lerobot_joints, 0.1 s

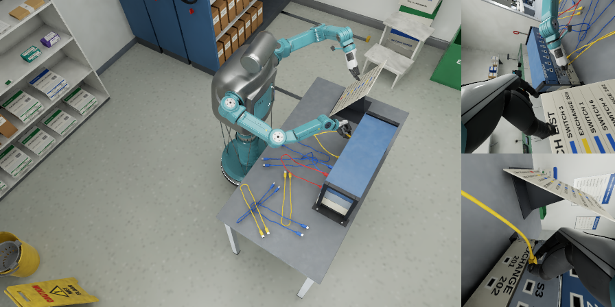R joints 77 2 -77 64 46 -39 -31, 644 105 933, 67 -3 -74, 7 100 3, 3, tips 16 33 124, 16 58 125, 7 45 62. L joints 92 66 -51 107 84 -76 -33, 538 326 1181, 50 27 -82, -48 88 0, 46, tips 15 -5 124, 15 -88 126, 6 -44 74. Torso joints 294. Base. Camera 801 -1075 2526, -36 39 -85, 82 57 -9
{"right_j1.pos": 76.8, "right_j2.pos": 1.7, "right_j3.pos": -77.0, "right_j4.pos": 64.1, "right_j5.pos": 46.1, "right_j6.pos": -38.9, "right_j7.pos": -31.2, "right_grip.pos": 3, "right_thumb_x.pos": 16.1, "right_thumb_y.pos": 33.5, "right_thumb_z.pos": 123.8, "right_index_x.pos": 16.2, "right_index_y.pos": 58.1, "right_index_z.pos": 125.1, "right_middle_x.pos": 6.5, "right_middle_y.pos": 45.0, "right_middle_z.pos": 62.2, "left_j1.pos": 91.7, "left_j2.pos": 65.9, "left_j3.pos": -50.6, "left_j4.pos": 107.1, "left_j5.pos": 84.0, "left_j6.pos": -76.0, "left_j7.pos": -32.8, "left_grip.pos": 48, "left_thumb_x.pos": 15.4, "left_thumb_y.pos": -5.0, "left_thumb_z.pos": 124.5, "left_index_x.pos": 14.9, "left_index_y.pos": -88.4, "left_index_z.pos": 125.7, "left_middle_x.pos": 6.4, "left_middle_y.pos": -43.5, "left_middle_z.pos": 74.2, "t1.pos": 294.1, "forward.pos": 0.0, "left.pos": 0.0, "turn_left.pos": 0.0}

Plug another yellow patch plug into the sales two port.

{"right_j1.pos": 77.3, "right_j2.pos": 0.8, "right_j3.pos": -76.9, "right_j4.pos": 61.2, "right_j5.pos": 48.2, "right_j6.pos": -37.8, "right_j7.pos": -33.6, "right_grip.pos": 0, "right_thumb_x.pos": 17.1, "right_thumb_y.pos": 49.5, "right_thumb_z.pos": 118.8, "right_index_x.pos": 18.2, "right_index_y.pos": 43.1, "right_index_z.pos": 120.1, "right_middle_x.pos": 6.5, "right_middle_y.pos": 45.0, "right_middle_z.pos": 62.2, "left_j1.pos": 91.7, "left_j2.pos": 65.7, "left_j3.pos": -50.7, "left_j4.pos": 106.9, "left_j5.pos": 84.0, "left_j6.pos": -76.0, "left_j7.pos": -32.9, "left_grip.pos": 48, "left_thumb_x.pos": 15.4, "left_thumb_y.pos": -5.0, "left_thumb_z.pos": 124.4, "left_index_x.pos": 15.3, "left_index_y.pos": -87.8, "left_index_z.pos": 125.8, "left_middle_x.pos": 6.4, "left_middle_y.pos": -43.5, "left_middle_z.pos": 74.3, "t1.pos": 294.0, "forward.pos": 0.0, "left.pos": -0.1, "turn_left.pos": 0.0}
